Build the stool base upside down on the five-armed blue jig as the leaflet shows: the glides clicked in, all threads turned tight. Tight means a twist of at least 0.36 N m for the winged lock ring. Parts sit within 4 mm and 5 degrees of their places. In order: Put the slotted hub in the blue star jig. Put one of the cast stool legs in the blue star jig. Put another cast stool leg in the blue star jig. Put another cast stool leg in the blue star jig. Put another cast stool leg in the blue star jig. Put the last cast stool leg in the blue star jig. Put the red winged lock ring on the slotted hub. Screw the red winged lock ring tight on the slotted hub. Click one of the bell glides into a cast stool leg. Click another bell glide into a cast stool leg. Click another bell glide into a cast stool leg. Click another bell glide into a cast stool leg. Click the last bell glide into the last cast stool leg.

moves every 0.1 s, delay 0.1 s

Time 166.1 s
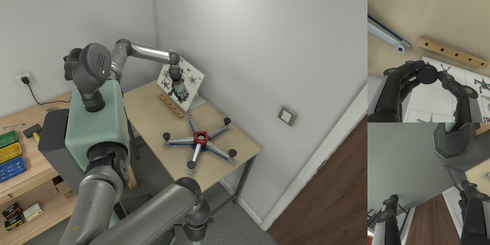C548 R508710306499600500487500599126t500425645i523574647m500574647r477574647e454613262 L499754531511599510426502567040t500527644i523483644m500469647r477476647e422664536

L531506465496512503500e542508493
L526509471497510502500e533507493
L515512482498506501500
L507512491499503500500
L501508497
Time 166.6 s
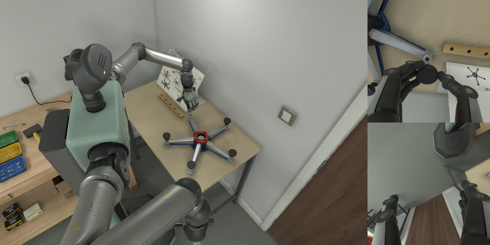C548 R508710305499600500487500599126t500425645i523574647m500574647r477574647e453613262 L511760517508600503437503578040t500527644i523483644m500469647r477475647e438668533

hold
L499499500
hold
hold
hold
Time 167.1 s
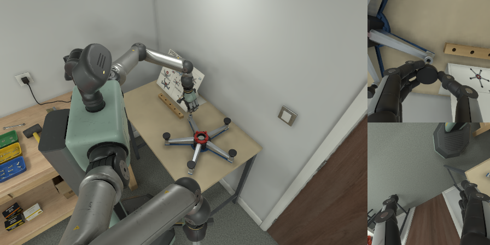C548 R508710305499600500487500599126t500425645i523574647m500574647r477574647e453613262 L511761517508600503437503578040t500527644i523483644m500469647r477475647e438668533

hold
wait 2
L498502499502500500500
L497505499504500501500
L497506498
L499505499
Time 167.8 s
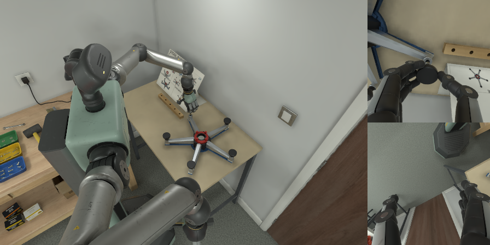C548 R508710306499600500487500599126t500425645i523574647m500574647r477574647e453613262 L510763517508599507437499578040t500527644i523483644m500469647r477475647e439669533

L499506499
L499508500
L499510500
L499511500
L499512499
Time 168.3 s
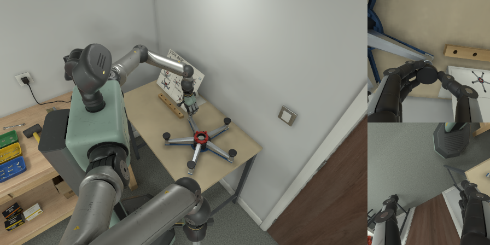C548 R508710306499600500487500599126t500425645i523574647m500574647r477574647e453613262 L510768517507599507437499578040t500527644i523483644m500469647r477475647e440671532

L499512499
L499510499
L499513500t500470487i500508497m500522494r500517494
L499513500
L499512500
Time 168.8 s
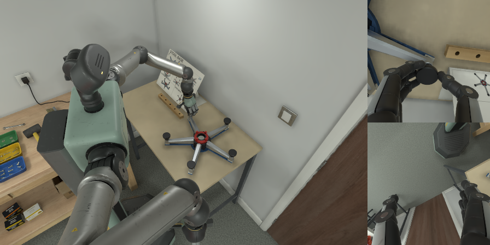C548 R507710305499600500487500599126t500425645i523574647m500574647r477574647e454613262 L510770517508599507437499578039t500526643i523484644m500469647r477476646e440672532

L498506500
L497500500
L497496499
L496493499
L497492499
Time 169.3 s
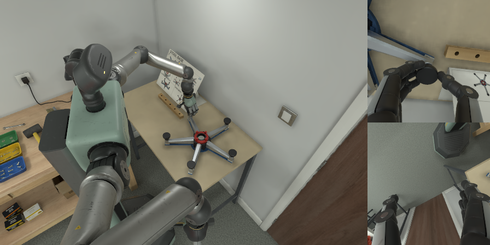C548 R508710306499600500487500599126t500425645i523574647m500574647r477574647e453613262 L510769517507600507437499578040t500526643i523483644m500468647r477475646e439671532

hold
hold
hold
L499499500t500478492i500507498m500518496r500514496
L499502500t500492498i500502499m500506499r500505499
